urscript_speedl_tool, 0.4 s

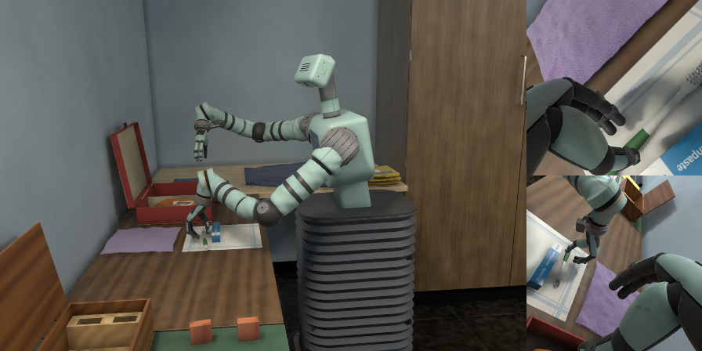R -260 361 1897, -1 100 -6, -19 -6 -98, 61, tips 13 2 104, 18 76 105, 3 76 105. L -242 591 1630, 33 94 3, 94 -33 10, 26, tips 12 -20 105, 18 -59 106, 3 -58 105. Base. Camera 625, -1 23 97, 100 3 0

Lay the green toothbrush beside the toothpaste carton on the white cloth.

speedl(in_tool([0.000, 0.000, 0.000, 0.00, 0.00, 0.00]), a=5) # right
rq_move(63) # right
set_thumb([0.000, 0.000, 0.000]) # right
set_index([0.000, 0.000, 0.000]) # right
set_middle([0.000, 0.000, 0.000]) # right
speedl(in_tool([-0.072, 0.003, -0.001, 0.28, 0.03, -0.05]), a=5) # left
rq_move(168) # left
set_thumb([0.000, 0.000, 0.000]) # left
set_index([0.000, 0.000, 0.000]) # left
set_middle([0.000, 0.000, 0.000]) # left
set_base([0.000, 0.000, 0.000])
